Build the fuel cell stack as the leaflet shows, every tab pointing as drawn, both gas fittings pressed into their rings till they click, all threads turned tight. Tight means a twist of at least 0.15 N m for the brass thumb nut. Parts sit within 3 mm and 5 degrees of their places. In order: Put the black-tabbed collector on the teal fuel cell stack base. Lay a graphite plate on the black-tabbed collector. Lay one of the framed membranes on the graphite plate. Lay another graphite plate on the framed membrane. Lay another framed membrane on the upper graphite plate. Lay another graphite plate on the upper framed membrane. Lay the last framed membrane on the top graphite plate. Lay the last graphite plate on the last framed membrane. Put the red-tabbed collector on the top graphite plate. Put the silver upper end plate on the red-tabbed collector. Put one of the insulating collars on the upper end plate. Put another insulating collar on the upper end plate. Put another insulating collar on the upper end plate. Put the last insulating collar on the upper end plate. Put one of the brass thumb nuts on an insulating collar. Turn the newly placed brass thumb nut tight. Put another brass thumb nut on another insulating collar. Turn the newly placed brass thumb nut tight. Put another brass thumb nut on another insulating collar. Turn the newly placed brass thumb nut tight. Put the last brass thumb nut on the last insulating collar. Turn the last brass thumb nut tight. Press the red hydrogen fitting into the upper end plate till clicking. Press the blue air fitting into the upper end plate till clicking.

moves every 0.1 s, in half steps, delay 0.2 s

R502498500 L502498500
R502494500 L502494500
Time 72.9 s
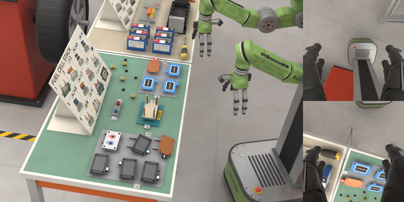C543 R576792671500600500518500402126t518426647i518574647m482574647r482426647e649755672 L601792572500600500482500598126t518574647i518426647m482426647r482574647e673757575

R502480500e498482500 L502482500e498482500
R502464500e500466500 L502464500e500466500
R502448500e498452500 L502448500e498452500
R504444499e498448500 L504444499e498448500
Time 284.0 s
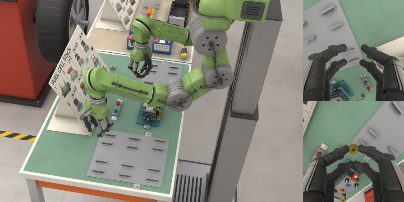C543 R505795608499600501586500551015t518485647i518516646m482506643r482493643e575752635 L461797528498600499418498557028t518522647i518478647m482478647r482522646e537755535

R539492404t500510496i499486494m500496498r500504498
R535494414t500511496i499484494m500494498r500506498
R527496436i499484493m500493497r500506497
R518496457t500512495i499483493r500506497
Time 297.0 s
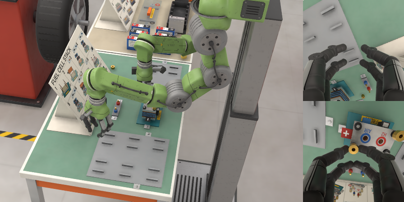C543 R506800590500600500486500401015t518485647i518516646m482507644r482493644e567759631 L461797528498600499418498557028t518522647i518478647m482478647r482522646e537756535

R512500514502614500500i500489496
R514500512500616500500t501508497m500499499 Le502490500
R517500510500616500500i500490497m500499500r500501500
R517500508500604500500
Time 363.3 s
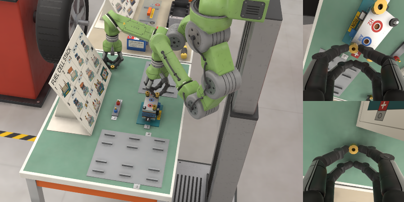C543 R467820663499600500400499490015t518485647i518516647m482506643r482492644e542763642 L520801592500600500403500475014t519515646i518485646m482495643r482506642e560760529

L520498497500612500500t500484493i500522490m500512494r500488494
L519498493500618500500
L519498489500620500500
L516498486500620500500
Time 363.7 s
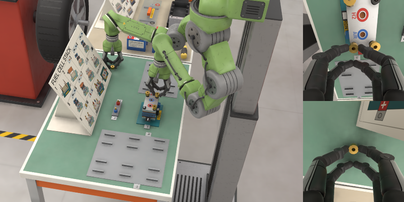C543 R467820663499600500400499490015t518485647i518516647m482506643r482492644e542763642 L523800591500600500411500546014t519515646i518485646m482495643r482506642e561757527

L512498484500618500500
L510498483500618500500
L505498481500618500500
L501498480500620500500e512486486
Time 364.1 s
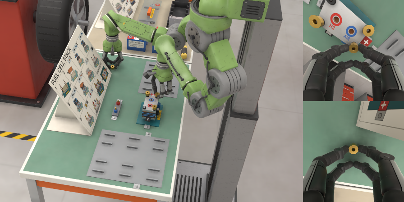C543 R467820663499600500400499490015t518485647i518516647m482506643r482492644e542763642 L525801588500600500475500597014t519515646i518485646m482495643r482506642e563752523

L497498480500620500500e511496490
L494498483500620500500e509500495
L492498485500606500500e508500497
L492498489500584502500
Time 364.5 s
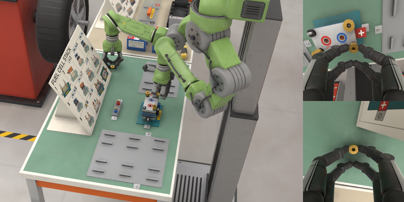C543 R467820663499600500400499490015t518485647i518516647m482506643r482492644e542763642 L525801585501600500556500583014t519515646i518485646m482495643r482506642e565751521

L497498494500542502500t500492497i500512496m500506497r500494497
L502498500500490500500t500499500i500500501m500501500r500499500
L507498507500442500500t500501500i500499500m500499500r500501500
L512498511500406500500t500501500i500499500m500499500r500501500
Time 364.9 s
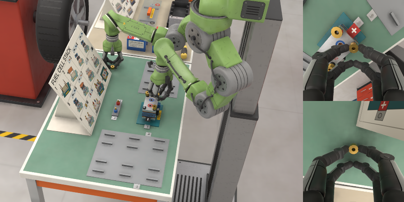C543 R467820663499600500400499490015t518485647i518516647m482506643r482492644e542763642 L524800584500600500576500565017t519516647i518484647m482494643r482507643e566750521

L510500515500386500500t500502499i500498499m500498499r500502499
L508500517500380500500m500498500r500502500
L504500518500380500500
L500500518500382500500m500494502r500505502
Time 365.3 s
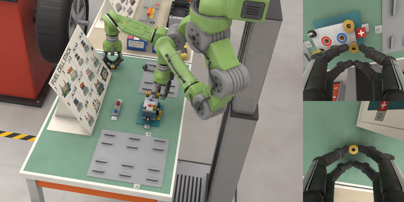C543 R467820663499600500400499490015t518485647i518516647m482506643r482492644e542763642 L525800587500600500508500600021t519518646i518482646m482492643r482509643e564754522

L496500517500382500500t500501501m500492503r500508503
L494498515500380500500m500492503r500508503
L490498514500380500500i500499501m500494502r500506502
L487500510500380500500e491510519
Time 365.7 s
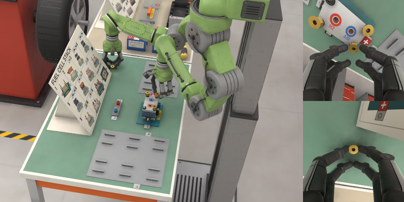C543 R467820663499600500400499490015t518485647i518516647m482506643r482492644e542763642 L525800590500600500439500579022t519519647i518481646m482485645r482515645e561759526

L485500506500380500500e492502515
L484500504500382500500r500501500e494500513
L486500500500394500500t500495500i500506500m500504501r500496501e495500511
L490500497500416500500
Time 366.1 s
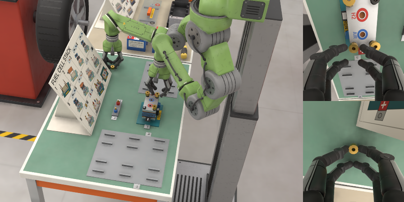C543 R467820663499600500400499490015t518485647i518516647m482506643r482492644e542763642 L521800592500600500400500507023t519519647i518480647m482482646r482518646e560760529

L494498497500446500500t500495500i500506500m500505500r500495500
L498498498500476500500t500496498i500506497m500506497r500495497
Lt500490495i500514493m500513494r500488494
Lt500487494i500519491m500515493r500485493
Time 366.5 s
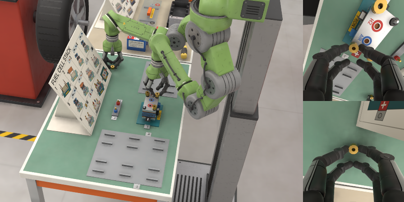C543 R467820663499600500400499490015t518485647i518516647m482506643r482492644e542763642 L519800592500600500406500465016t519516647i518484647m482487646r482513646e559761530

Lt500486494i500520491m500513494r500487494
L504498499500512500500t500485493i500522490m500511494r500488494
L508500501500534502500t500484493i500523490m500513494r500487494
L512500500498566502500m500512494
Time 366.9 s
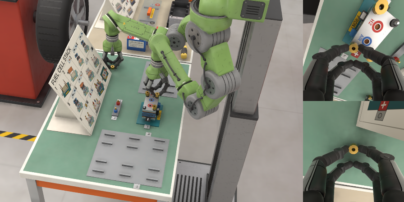C543 R467820663499600500400499490015t518485647i518516647m482506643r482492644e542763642 L519801592500600500405500468014t519515646i518485646m482494643r482506643e560761530

L518498500498596500500
L520498495500616500500
L519498491502622500500
L518498487500622500500
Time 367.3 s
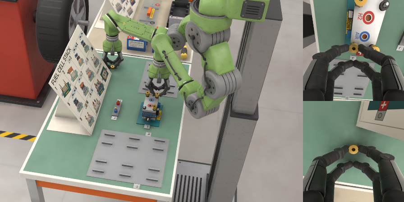C543 R467820663499600500400499490015t518485647i518516647m482506643r482492644e542763642 L522801592500600500404500528014t519515646i518485646m482494643r482506643e560758528

L516500486500622500500t500485494i500522491m500511495r500489495
L512500482500622500500
L507498481500622500500
L503498479500622500500i500520491m500510495r500490495
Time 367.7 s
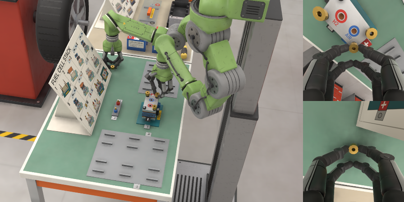C543 R467820663499600500400499490015t518485647i518516647m482506643r482492644e542763642 L525801589500600500459500591014t519515646i518485646m482494643r482506643e563754524

L499500480500622500500t499486495m500509496r500491496
Re500498500 L497500480502622500500i500518492r500492496e513496490
L494500483502622500500t500487495m500508497r500492497e509504495
L492500485500610502500t500488495i500516493m500507497r500493497e508506499
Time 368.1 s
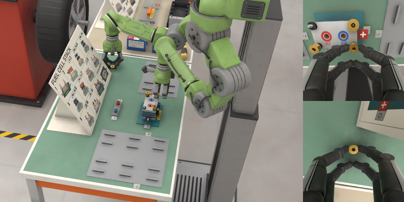C543 R467820663499600500400499490015t518485647i518516647m482506643r482492644e542763642 L525801585501600501552499586014t518515647i518485647m482494643r482506643e565751521

L492500489500586502500i500515494m500506498r500495498
L497500494500544500500t500494498i500508498m500503499r500497499
L502500500500494500500t500499500i500500501m500501500r500499500
L509496505500448500500t500501500i500499500m500499500r500501500
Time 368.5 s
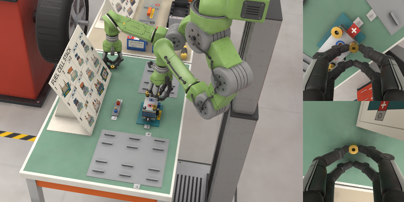C543 R467820663499600500400499490015t518485647i518516647m482506643r482492644e542763642 L523801583501600501586499551015t519515647i518485647m482494644r482506643e566751520

L511492509500414500500t500501499i500499499m500499499r500501499
L512488512498396500500t500502499i500499499m500498499r500502499
L508486515500390500500t500503500i500498500m500497500r500503500
L506486517500390500500t500503500i500497500m500497500r500503500
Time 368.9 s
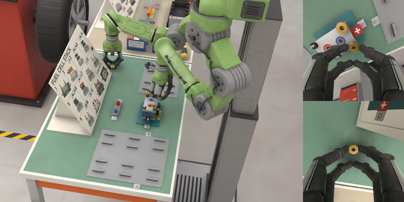C543 R467820663499600500400499490015t518485647i518516647m482506643r482492644e542763642 L525799585500600500549500587019t519518647i518483647m482492643r482508643e565753521

L504486516500390500500t500501500i500498500m500493502r500506502
L500490516500390500500t500495500i500506500m500497503r500503503
L496494517500390500500i500505500m500499503e489510520
L494498515500390498500t500495500i500506500e490502517
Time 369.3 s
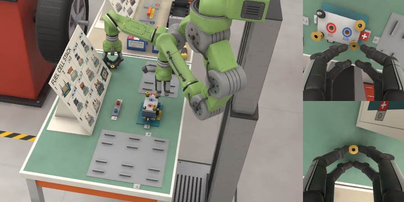C543 R467820663499600500400499490015t518485647i518516647m482506643r482492644e542763642 L525797588499600501474499597021t519519647i518482647m482487645r482513645e562756524

L492500513500392500500i500504499m500502500r500498500e492498515
L489500510500390500500t500493497i500511496m500509496r500491496e494498513
L487498508500390500500t500498499i500503499m500503499r500498499e494500515
L484498504500390500500t500495498i500507497m500507497r500494498e494500513
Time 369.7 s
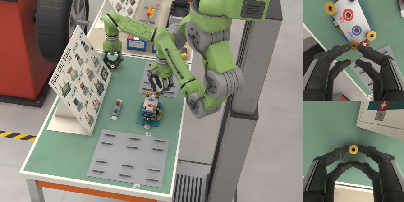C543 R467820663499600500400499490015t518485647i518516647m482506643r482492644e542762642 L523797591500600500414500551007t519513646i518490646m482490646r482510645e561757527

L484500500500390500500t500502502i500495502m500495502r500504503e495500511
L486500498500402500500m500495502r500504502e497500508
Re500502500 L490498497500422500500e499496504
L495500497500450500500i500498501e500496502
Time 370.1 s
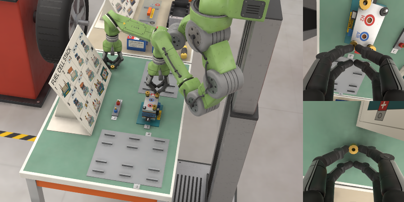C543 R467820663499600500400499490015t518485647i518516647m482506643r482492644e542762642 L520797592500600500402500478006t519512646i518490646m482490646r482510646e560757530

L500500498
L500498500500494502500
L502498500
hold
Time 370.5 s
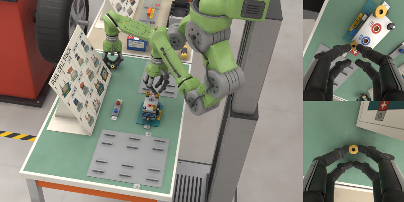C543 R467820663499600500400499490015t518485647i518516647m482506643r482492644e542762642 L519797591500600500410500456009t519512647i518488647m482488646r482512646e560756530

hold
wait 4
L500506498
L500510498500500498500
L502514498
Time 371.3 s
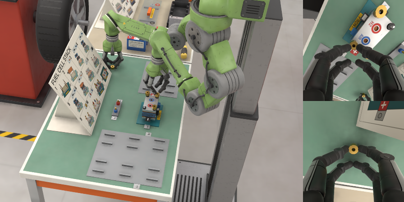C543 R467820663499600500400499490015t518485647i518516647m482506643r482492644e542762642 L519797591499600500410499457009t519512647i518488647m482488646r482512646e560756530

L502516500
L502520498
L500524498t500497499i500497501m500502500r500498500
L499524496t500493498i500505499m500508497r500492497
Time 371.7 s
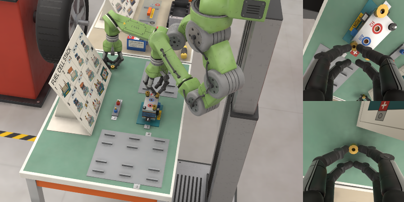C543 R468820663499600500400499490015t518485647i518516647m482506643r482492644e542762642 L519798592500600500410500457008t519513647i518489645m482488646r482512646e559757530

L499524496t500487495i500514496m500517493r500484493
Lt500482492i500523490m500523487r500477487
Lr500481489
L501522496502502500500m500518490r500482490
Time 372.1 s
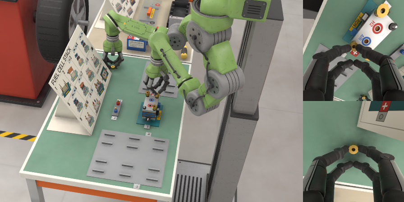C543 R468820663499600500400499490015t518485647i518516647m482506643r482492644e542762642 L519798592500600499410500457005t519509645i518488644m482494644r482506644e559757530

L501522496502504500500
L504522497502516500500
L506522497500528502500
L506522497500536502500
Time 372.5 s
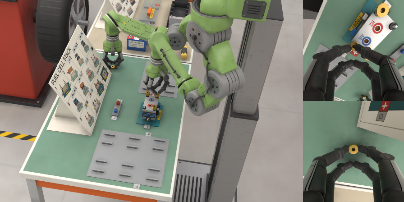C543 R468820663499600500400499490015t518485647i518516647m482506643r482492644e542762642 L519798592501600500409500458005t519509645i518488644m482495644r482505644e559757530

L508522497500538500500
L508522497502538500500
L508522497502540500500
L508522497502540500500
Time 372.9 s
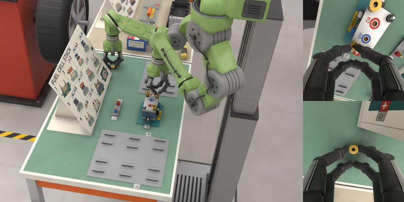C543 R468820663499600500400499490015t518485647i518516647m482506643r482492644e542762642 L520798592500600499402500481005t520509645i518488644m482495644r482505644e559756530

L505522495502538500500
L505522495502538500500
L505522495500540500500
L505522495500540498500
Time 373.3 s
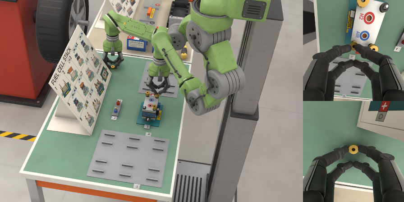C543 R468820663499600500400499490015t518485647i518516647m482506643r482492644e542762642 L521798592500600500400500507005t520509645i518488644m482495644r482505644e560755529

L505522495502540498500
L505522493502540498500
L505522493502540500500
L505522493502540500500
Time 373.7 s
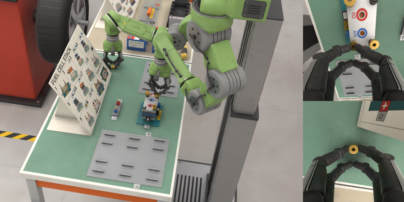C543 R468820663499600500400499490015t518485647i518516647m482506643r482492644e542762642 L523798592500600499406500534005t520509645i518488644m482495644r482505644e560754528

L505522493502540498500
L505522493502540498500
L505522493502536498500t499486493i500523491m500517491r500483491
L503522494502524498500
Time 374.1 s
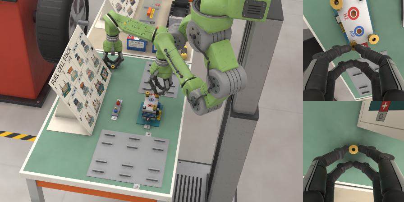C543 R468820663499600500400499490015t518485647i518516647m482506643r482492644e542762642 L524798591499600499418500557005t520509645i518488644m482495644r482505644e561753526

hold
L499522496500504498500
hold
hold
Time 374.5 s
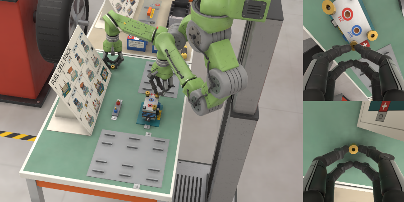C543 R468820663499600500400499490015t518485647i518516647m482506643r482492644e542762642 L524799591499600500426500568005t519509645i518488644m482495644r482505644e561752526

L501522494502516498500
L501522492502530498500
L503522492502538498500
L501522492501540496500
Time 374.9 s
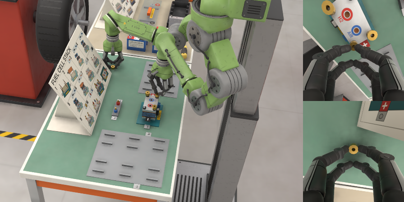C543 R468820663499600500400499490015t518485647i518516647m482506643r482492644e542762642 L525799591499600499431499572005t519509645i518488644m482495644r482505644e562752525

L501522492499540496500
L501522492500538498500
L499522494500524498500
hold
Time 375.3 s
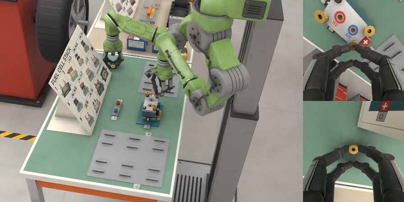C543 R468820663499600500400499490015t518485647i518516647m482506643r482492644e542762642 L525799590499600499452500588005t519509645i518488644m482495644r482505644e562750524

L497522496
hold
L497522496502506498500
L499524494502518498500
L499524492499530496500
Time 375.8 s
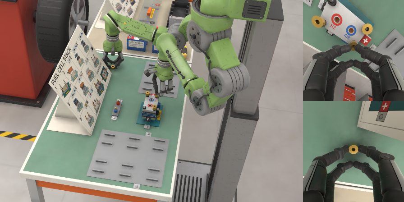C543 R468820663499600500400499490015t518485647i518516647m482506643r482492644e542762642 L525799589499600499458500591005t519509645i518488644m482495644r482505644e562750523

L499524492499536496500
L499524492499538496500
L497524490499540496500
L497524492499538496500e507510495
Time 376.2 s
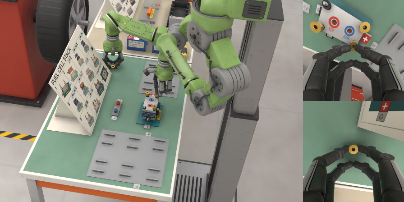C543 R468820663499600500400499490015t518485647i518516647m482506643r482492644e542762642 L526799588498600500476500597005t519509645i518488644m482495644r482505644e563749522

L497524494499526496500e506514497
hold
hold
hold
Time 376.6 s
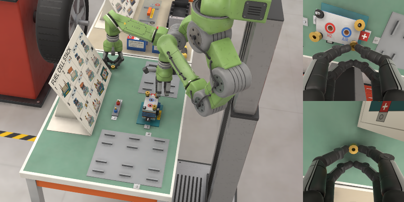C543 R468820663499600500400499490015t518485647i518516647m482506643r482492644e542763642 L526799587498600500496500600005t519509645i518488644m482495644r482505644e563750522

L495524495499516496500
L495524493499532496500
Re500498500 L495524493499540496500e506514497
L495524493499540496500
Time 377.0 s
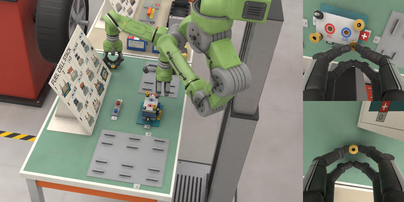C543 R468820663499600500400499490015t518485647i518516647m482506643r482492644e542763642 L526799587498600500502500600005t519509645i518488644m482495644r482505644e564749521

L493524493499538496500
L493524495497536496500
L494524497497526496500
hold
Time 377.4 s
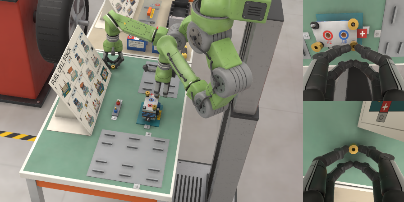C543 R468820663499600500400499490015t518485647i518516647m482506643r482492644e542763642 L526799586498600501527500596005t519509645i518488644m482495644r482505644e565750521

hold
L496524501
L496524501497504496500
L494524499497516496500e501512504
Re500502500 L494524497497530496500e501516504
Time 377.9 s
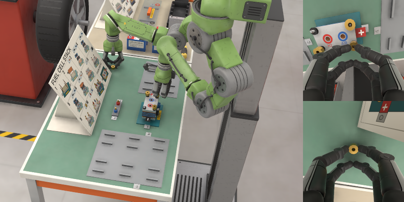C543 R468820663499600500400499490015t518485647i518516647m482506643r482492644e542763642 L525799586498600501535500594005t519509645i518488644m482495644r482505644e565749520

L492524497497538496500e503516504
L492524497497540496500e503508504
L492524497497540496500e503504504
L492524499497536496500e501506504
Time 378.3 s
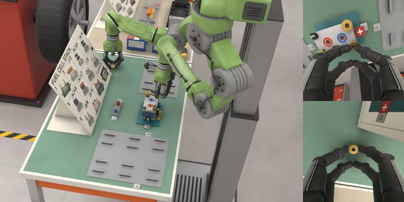C543 R468819662499600500400499490015t518485647i518516647m482506643r482492644e542763642 L525799585498600501552500586005t519509645i518488644m482495644r482505644e565751520

Re500500500 L494524501497524496500e501510504
Lt500485493i500524490m500518490r500482490
hold
hold
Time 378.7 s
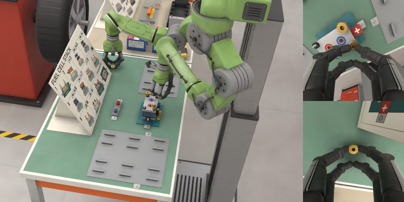C543 R468819662499600500400499490015t518485647i518516647m482506643r482492644e542763642 L524799584498600502567500574005t519509645i518488644m482495644r482505644e566751520

L494524503495518497500
L492524501495530497500
L492524501495538497500
L492524501495538497500
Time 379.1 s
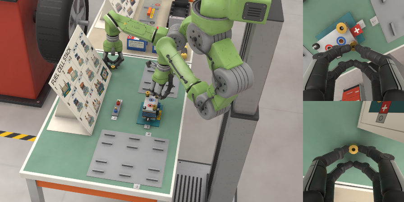C543 R468819662499600500400499490015t518485647i518516647m482506643r482492644e542763642 L524799584498600501572500569005t519509645i518488644m482495644r482505644e566750520

L492524501495538497500
L492524503497536496500
L494524503497524496500
hold
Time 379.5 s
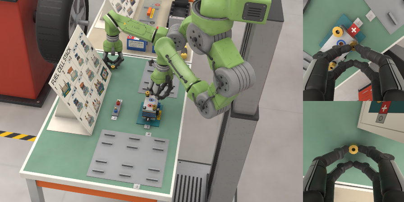C543 R468819662499600500400499490015t518485647i518516647m482506643r482492644e542763642 L523799583499600502588500547005t519509645i518488644m482495644r482505644e566749520

hold
L498518502t499485493i500523490m500517490
Re500498500 L500512500t499490495i500517494m500512494r500488494e496510503
L500504500496502499500t499498500i500506500m500500499r500499500e497508505
